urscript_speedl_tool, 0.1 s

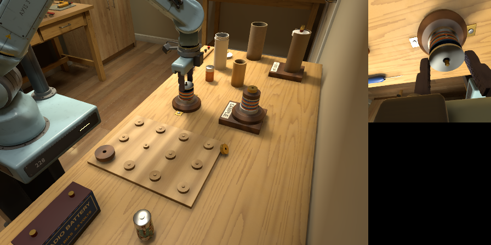R 10 387 702, 1 100 1, -44 1 -90, 49. Camera 473, -1 63 78, 100 2 0

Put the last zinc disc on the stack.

speedl(in_tool([0.004, 0.002, 0.020, 0.00, 0.00, 0.00]), a=5)
rq_move(116)
